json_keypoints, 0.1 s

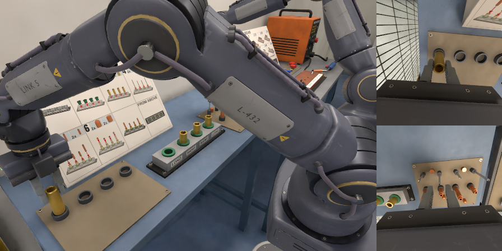R 549 -205 141, 0 0 -100, 0 -100 0, 26. L 529 491 73, 0 0 -100, 0 -100 0, 25. Base. Camera 73 574 448, 55 -67 -50, -77 -64 0
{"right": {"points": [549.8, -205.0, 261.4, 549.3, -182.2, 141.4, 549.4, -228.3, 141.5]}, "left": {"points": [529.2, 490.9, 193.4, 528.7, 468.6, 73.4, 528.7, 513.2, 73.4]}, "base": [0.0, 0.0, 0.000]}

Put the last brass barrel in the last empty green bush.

{"right": {"points": [549.5, -205.2, 261.5, 549.2, -182.3, 141.5, 549.3, -228.4, 141.6]}, "left": {"points": [526.4, 478.7, 227.4, 525.9, 463.4, 107.4, 525.9, 494.1, 107.4]}, "base": [0.0, 0.1, 0.000]}
